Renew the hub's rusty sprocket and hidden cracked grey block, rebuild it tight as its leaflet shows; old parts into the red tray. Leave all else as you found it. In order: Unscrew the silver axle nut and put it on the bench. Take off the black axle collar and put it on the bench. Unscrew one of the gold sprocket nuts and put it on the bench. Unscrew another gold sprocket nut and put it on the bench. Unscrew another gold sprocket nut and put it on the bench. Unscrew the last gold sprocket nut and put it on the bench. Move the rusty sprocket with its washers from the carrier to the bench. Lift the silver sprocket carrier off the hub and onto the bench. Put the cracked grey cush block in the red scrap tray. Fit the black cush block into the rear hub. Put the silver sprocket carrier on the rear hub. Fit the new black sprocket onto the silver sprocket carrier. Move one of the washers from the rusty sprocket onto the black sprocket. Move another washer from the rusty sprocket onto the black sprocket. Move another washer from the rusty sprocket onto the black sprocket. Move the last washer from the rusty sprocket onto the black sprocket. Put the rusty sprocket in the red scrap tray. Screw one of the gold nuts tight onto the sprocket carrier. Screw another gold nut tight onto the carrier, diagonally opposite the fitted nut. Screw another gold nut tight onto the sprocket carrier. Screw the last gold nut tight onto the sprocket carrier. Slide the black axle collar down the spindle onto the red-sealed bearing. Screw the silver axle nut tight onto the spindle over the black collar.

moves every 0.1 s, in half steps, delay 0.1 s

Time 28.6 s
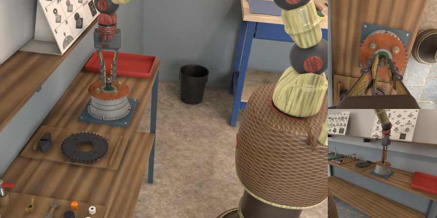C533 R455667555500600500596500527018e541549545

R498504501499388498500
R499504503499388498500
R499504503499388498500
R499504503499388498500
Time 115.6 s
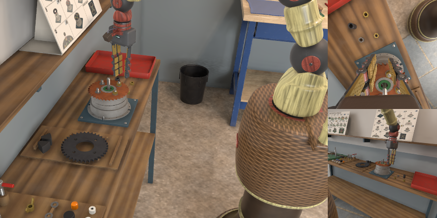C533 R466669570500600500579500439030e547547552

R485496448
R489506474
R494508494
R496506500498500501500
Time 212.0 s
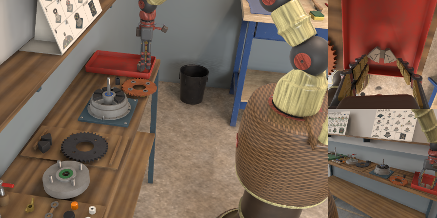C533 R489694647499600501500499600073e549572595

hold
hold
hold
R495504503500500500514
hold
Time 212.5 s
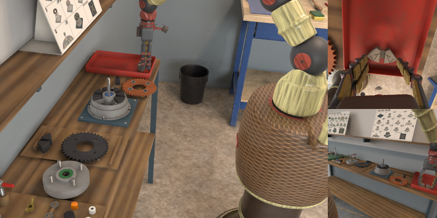C533 R489694647499600501500499600073e550572595

hold
hold
hold
hold
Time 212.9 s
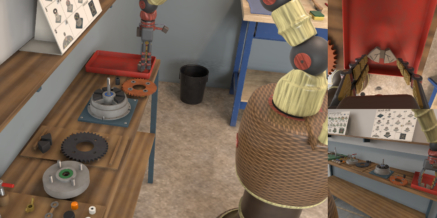C533 R489694647499600501500499600076e550572594

hold
hold
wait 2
R492498507499500498500
R492490507
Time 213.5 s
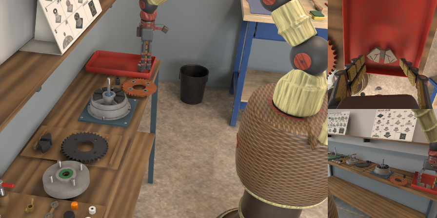C533 R489694647499600500500500600087e549572594

R491476505499502498500
R491462496
R482454474
R471456448
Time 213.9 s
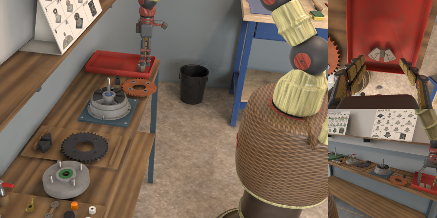C533 R488687646499600500501500600087e550567592

R458460423
R451464406
R448464398499500503500
R450464397499500505500
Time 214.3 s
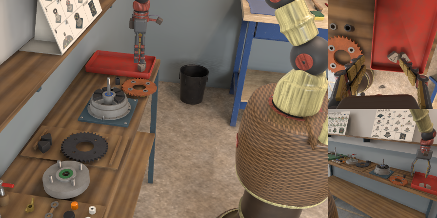C533 R479678627499600501501499600087e548558579

R452462396498502508500
R450464397500502512500
R450464397500502512500
R450464397498502513500
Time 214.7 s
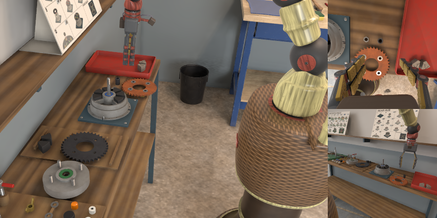C533 R469669604492600502502498600087e549549566

R449468395498504513500
R449472395498504513500
R449482393498502513500
R447492392498502513500
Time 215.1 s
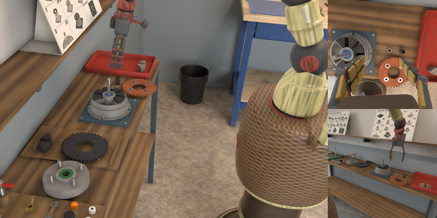C533 R459662580482598503505498600087e551543553

R448502391498502513500
R447502389498502513500
R447504389498502513500
R448504391498502513500
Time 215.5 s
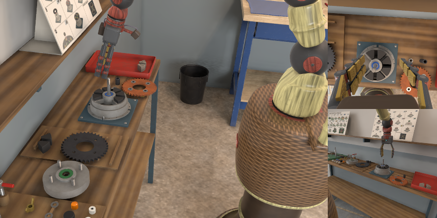C533 R448661556473596504508498600087e550542542

R449512393498502513500
R449522393498502513500
R452538396498502513500
R453550398498502513500
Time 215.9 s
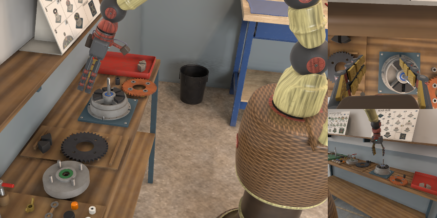C533 R437664532465593505510499600087e545545531

R454558400498500513500
R452558401498500513500
R451558403498502513500
R451556406500502512500
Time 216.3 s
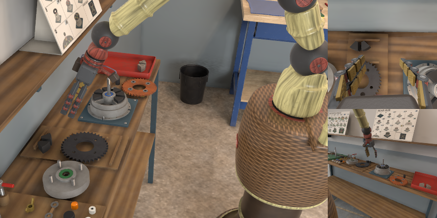C533 R426676506456589506512500599087e538553520

R441548426499500510500
R433534451498500508500
R438520482
R453510500
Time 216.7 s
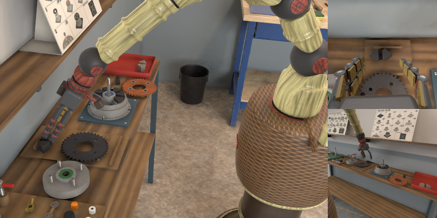C533 R415683494451587506513500599087e530564513

R472506508
hold
hold
hold
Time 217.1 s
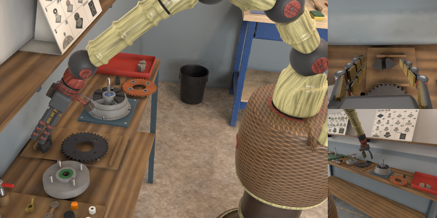C533 R411683495450587506513500599087e529566514

R496512505500496500500
R495520508499494498500
R496534509501494497500
R496540509501494497500
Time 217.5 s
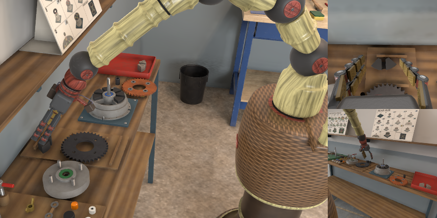C533 R411687495450587505510500600087e527568514

R497542507499494498500
R498538504
R499530503
R497518502
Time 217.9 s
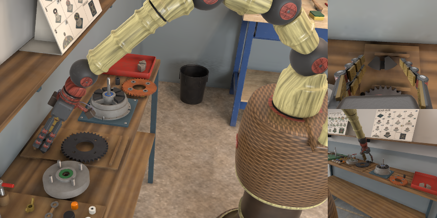C533 R411694496451587504507500600087e525572514

R495510503
hold
hold
R498504504499500498479
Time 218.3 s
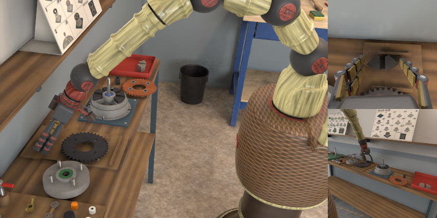C533 R411695496450587504508500600087e525572514

hold
hold
hold
hold
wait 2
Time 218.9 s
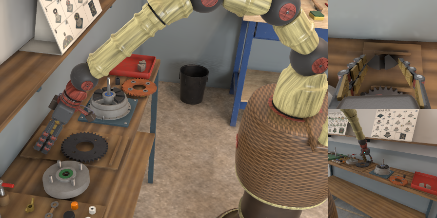C533 R411695496450587504508500600078e525572514

hold
hold
hold
hold
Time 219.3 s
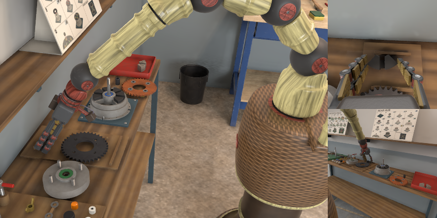C533 R411695496450587504508500600074e525572514

hold
R496500505
R498492504
R501478502
R510466497
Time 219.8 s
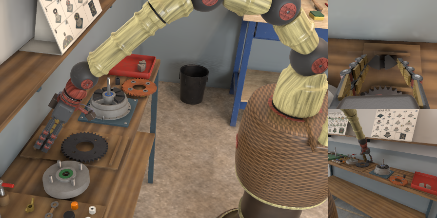C533 R411691495450587504508500600074e526570514

R532454488
R557452478
R575454466
R585462456
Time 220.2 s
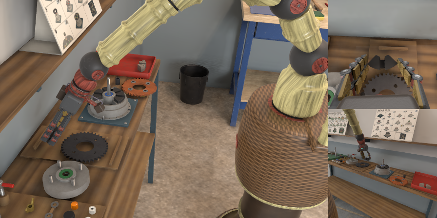C533 R423681490449586504507500600074e536558512

R584478442500502496500
R581492428500504496500
R578504420501506497500
R578506416499506498500
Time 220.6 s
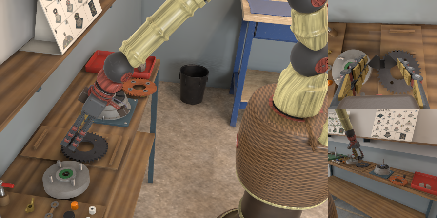C533 R441677475450586506510500599074e549551505

R579508415499504498500
R577508419498504497500
R567514429498504497500
R554524442499504498500
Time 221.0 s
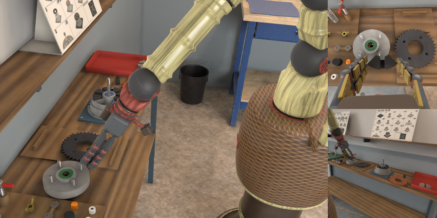C533 R458679457450586507514500599074e559549498

R532544464
R512556486
R502564499
R498560501499500498500
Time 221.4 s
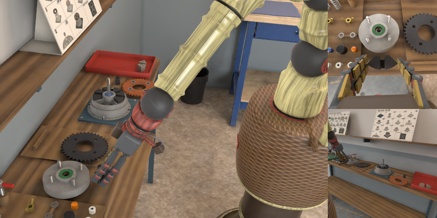C533 R463689451451587508515500599074e558555493

R499548503
R498532501
R497518502
R498512504
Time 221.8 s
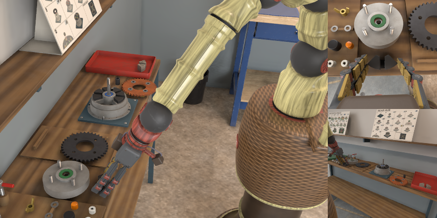C533 R463696451451587508515500599074e556560492

R496506505
hold
hold
hold
R498504504500500500516
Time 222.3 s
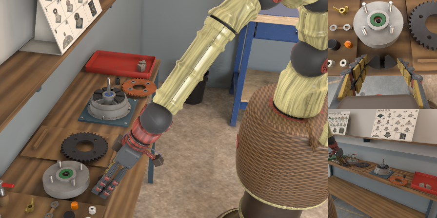C533 R463697451451587508515500599074e556560492

hold
hold
hold
hold
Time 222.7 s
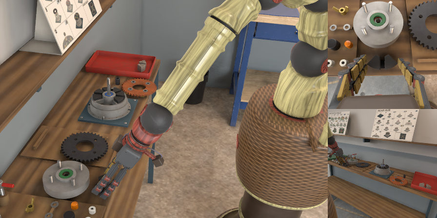C533 R463697451451587508515500599086e557561492

hold
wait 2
R495496503
R496488505
R498476504500500496500
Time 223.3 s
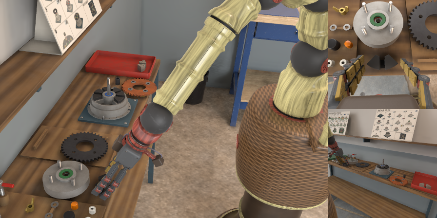C533 R463696451451587508515500599090e557559492

R498468504499498491500
R499466505500496481500
R500472507499492468500
R501478506498490457500
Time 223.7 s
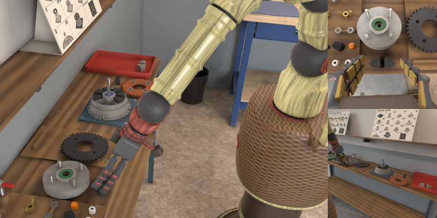C533 R464688451459591507513498599090e554552493

R502484503496488451500
R504488502494486452500
R504492502493488457500
R504498502496492470500
